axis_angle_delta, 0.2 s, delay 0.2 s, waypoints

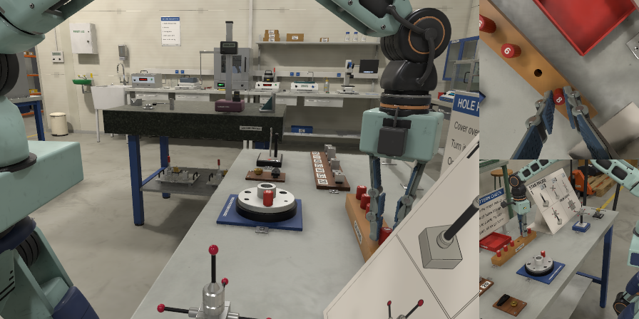R 651 22 64, 1 0 -100, 82 -58 1, 18. Base. Camera 440 -459 301, -4 96 -26, 100 5 2

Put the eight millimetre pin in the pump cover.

position: -1.4 1.7 5.7; rotation: 0.15 -0.01 0.99 0.1; gripper: 0.0
base: 0.0 0.0 0.0
